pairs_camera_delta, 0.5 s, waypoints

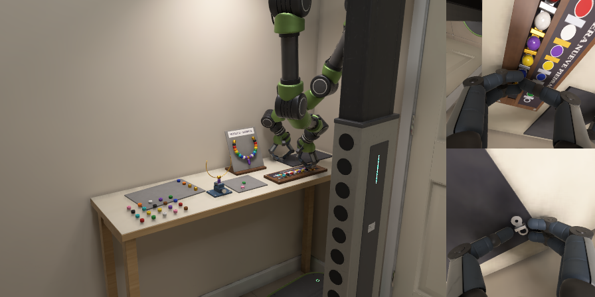R 304 57 2158, -1 94 34, -100 2 -7, 21, tips 0 -19 129, 12 19 131, -12 18 131. L 406 94 1959, 14 93 34, -71 -14 69, 0, tips 0 6 128, 12 -4 130, -12 -4 130. Base. Camera 1487, -1 -96 -29

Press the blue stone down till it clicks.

R: position x=-1 y=+0 z=+0 rotation rx=+0.0 ry=+0.0 rz=+0.1 grip=+1 thumb thumb_x=+0 thumb_y=+0 thumb_z=+1 index index_x=+0 index_y=+0 index_z=+0 middle middle_x=+0 middle_y=+0 middle_z=+0 | L: position x=+0 y=+17 z=+5 thumb thumb_x=+0 thumb_y=-1 thumb_z=-1 index index_x=+0 index_y=+1 index_z=+0 middle middle_x=+0 middle_y=+1 middle_z=+0 | base forward=+0 left=+0 turn_left=+0.0
